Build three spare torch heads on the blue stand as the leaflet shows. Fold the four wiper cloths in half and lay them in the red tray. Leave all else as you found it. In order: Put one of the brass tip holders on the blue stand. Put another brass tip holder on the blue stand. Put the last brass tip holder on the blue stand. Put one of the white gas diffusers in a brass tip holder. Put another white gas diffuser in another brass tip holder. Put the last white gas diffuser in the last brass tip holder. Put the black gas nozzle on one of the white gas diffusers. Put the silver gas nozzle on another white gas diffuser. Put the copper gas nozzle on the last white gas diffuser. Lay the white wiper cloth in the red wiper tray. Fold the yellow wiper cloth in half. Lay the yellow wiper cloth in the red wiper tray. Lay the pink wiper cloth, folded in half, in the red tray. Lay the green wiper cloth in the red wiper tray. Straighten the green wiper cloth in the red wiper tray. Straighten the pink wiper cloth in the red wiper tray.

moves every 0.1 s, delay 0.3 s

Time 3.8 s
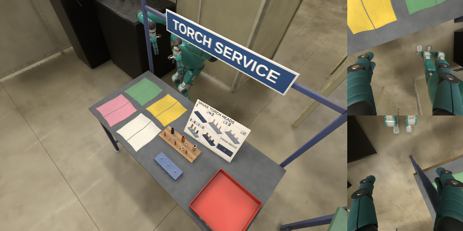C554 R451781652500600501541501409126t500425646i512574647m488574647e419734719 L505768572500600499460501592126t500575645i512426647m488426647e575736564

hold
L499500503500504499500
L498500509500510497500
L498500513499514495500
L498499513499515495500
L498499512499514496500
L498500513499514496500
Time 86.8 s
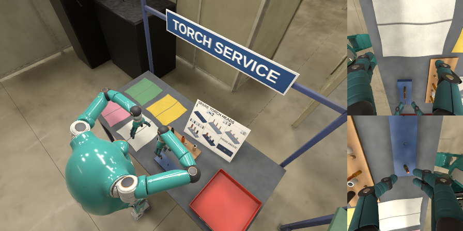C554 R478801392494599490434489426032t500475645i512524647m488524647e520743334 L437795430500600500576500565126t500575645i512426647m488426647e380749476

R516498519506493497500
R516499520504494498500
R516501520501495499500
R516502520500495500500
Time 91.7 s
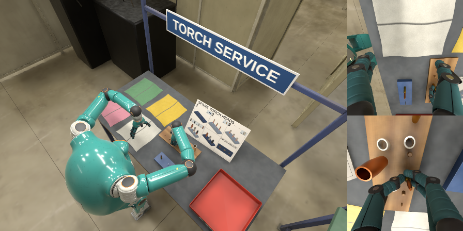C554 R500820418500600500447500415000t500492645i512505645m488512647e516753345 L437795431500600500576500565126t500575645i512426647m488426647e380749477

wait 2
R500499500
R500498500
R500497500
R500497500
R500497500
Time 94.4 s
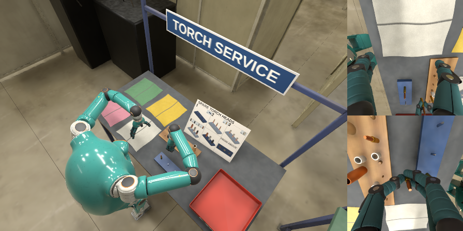C554 R493806397494600493437491423000t500492645i512505645m488512647e521746330 L437795431500600500576500565126t500575645i512426647m488426647e380749477

R495500479499503501500
R495500479500502500500
R494502480500501500500
R493505481500501500500
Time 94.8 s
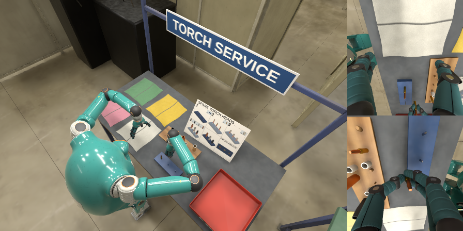C554 R492806388494600493434490426000t500492645i512505645m488512647e522745323 L437795431500600500576500565126t500575645i512426647m488426647e380749477

R493509482
R493510485
R496507491
hold
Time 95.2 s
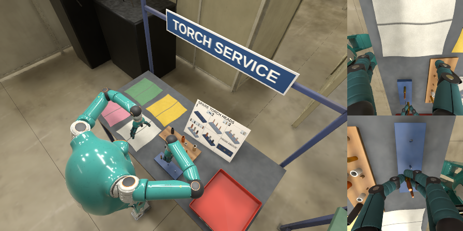C554 R488808378494600494432491427000t500492645i512505645m488512647e522745314 L437795431500600500576500565126t500575645i512426647m488426647e380749477

hold
hold
R499502499
R499504498
R499505499
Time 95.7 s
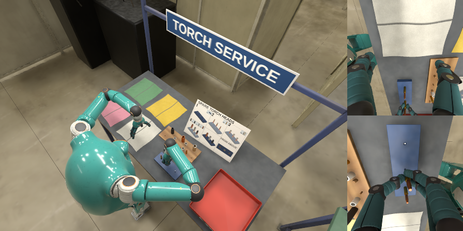C554 R487810376494600494432491427000t500492645i512505645m488512647e522745312 L437795431500600500576500565126t500575645i512426647m488426647e380749477

R500504500
R500504500
R500504500
R500504500
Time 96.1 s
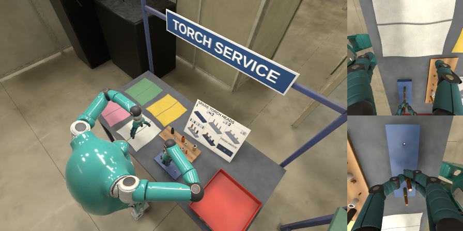C554 R487811376494600493432491427000t500492645i512505645m488512647e522746312 L437795430500600500576500565126t500575645i512426647m488426647e380749477

R500504500
R500505500
R500504500
hold
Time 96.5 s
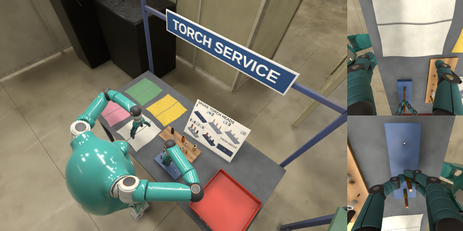C554 R487813376494600493432491427000t500492645i512505645m488512647e522747312 L437795430500600500576500565126t500575645i512426647m488426647e380749477

R500501500
hold
hold
hold
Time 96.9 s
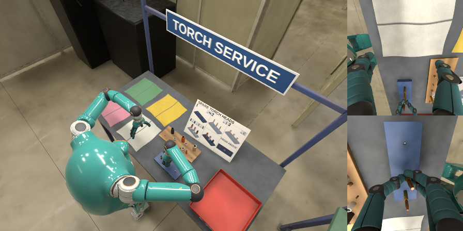C554 R487815376493600493432491427000t500492645i512505645m488512647e522748312 L437795431500600500576500565126t500575645i512426647m488426647e380749477

R501501501
R501503501
R500504501
R500504501
R500504500
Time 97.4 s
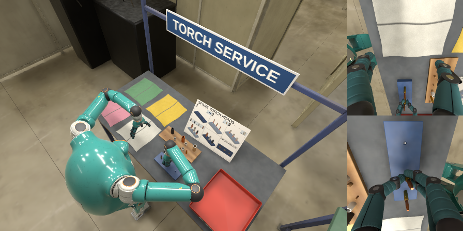C554 R487815376494600493432491427000t500492645i512505645m488512647e522748312 L437795431500600500576500565126t500575645i512426647m488426647e380749477

R500505500
R500505500
R500504500
R500503500
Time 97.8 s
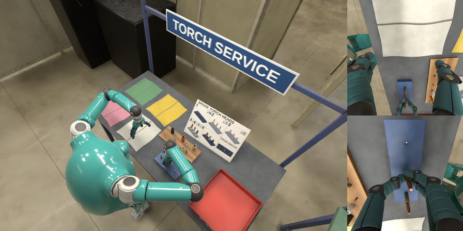C554 R487817376493600493432491427000t500492645i512505645m488512647e522749312 L437795431500600500576500565126t500575645i512426647m488426647e380749477

hold
hold
R500500500
R500499500
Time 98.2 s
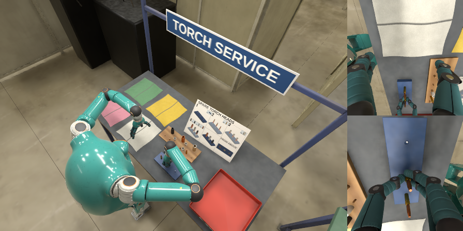C554 R487818376493600493432491427000t500492645i512505645m488512647e522750312 L437795431500600500576500565126t500575645i512426647m488426647e380749477

R500498500
R500497499
hold
R500499500
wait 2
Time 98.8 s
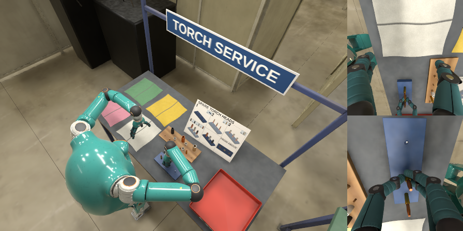C554 R487817376493600493432491427000t500492645i512505645m488511647e522749312 L437795431500600500576500565126t500575645i512426647m488426647e380749477

R500502500
R500504500t500503499i500501501m500494498
Rt500501499i500501500m500498499
Rt500499500m500501500
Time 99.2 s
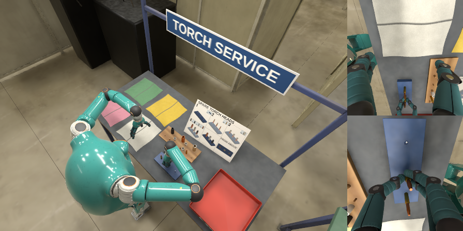C554 R487817376493600493432491427000t500492645i512505645m488511647e522749312 L437795431500600500576500565126t500575645i512426647m488426647e380749477

Rt500498500i500502500m500502500
Rt500497500i500504500m500503500
Rt500496500i500505500m500504500
Rt500490500i500512501m500509499
Ri500510501m500506499
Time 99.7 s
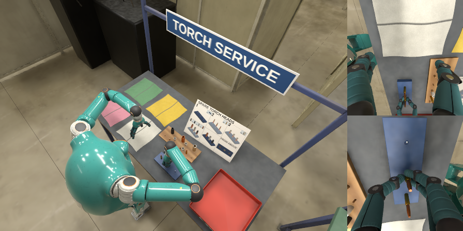C554 R487818376493600493432491427003t500490646i512507645m488514647e522750312 L437795431500600500576500565126t500575645i512426647m488426647e380749477

Rm500502500
hold
hold
Rm500499500
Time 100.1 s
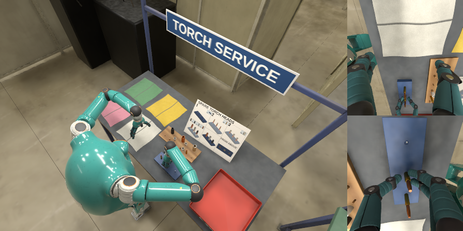C554 R487818376493600493432491427020t500481646i512517646m488520646e522750312 L437795431500600500576500565126t500575645i512426647m488426647e380749477

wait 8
R499489499
R499478499
R499473499e500482499
R499474499
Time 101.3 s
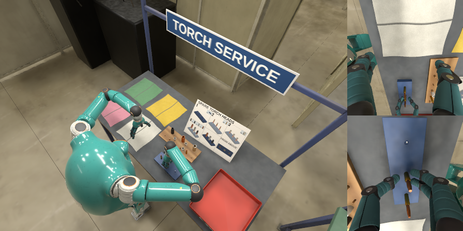C554 R487818376493600493432491427022t500480646i512519646m488519647e522749312 L437795431500600500576500565126t500575645i512426647m488426647e380750477

R502476502501498499500
R507479505502495498500
R513485509502494498500
R518490513503494498500
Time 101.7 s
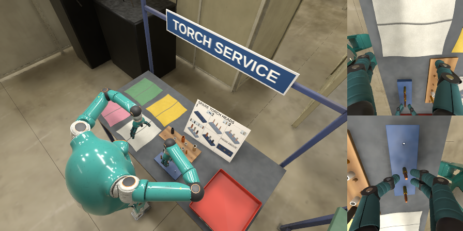C554 R487806376494600494433491427022t500480646i512519646m488519647e522742311 L437795431500600500576500565126t500575645i512426647m488426647e380749476

R520495515503494497500
R521497515503495497500
R522498514502495498500
R522499514501494499500
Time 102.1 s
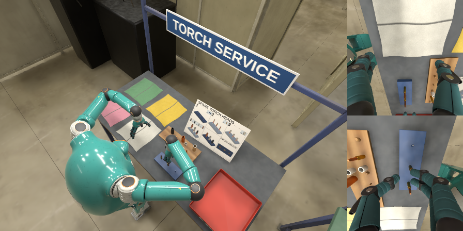C554 R492801380497600497438496421022t500480646i512519646m488519647e522740312 L437795431500600500576500565126t500575645i512426647m488426647e380749476

R522501515501494500500
R522502514500495500500
R522503514500495500500
R522503514501494499500
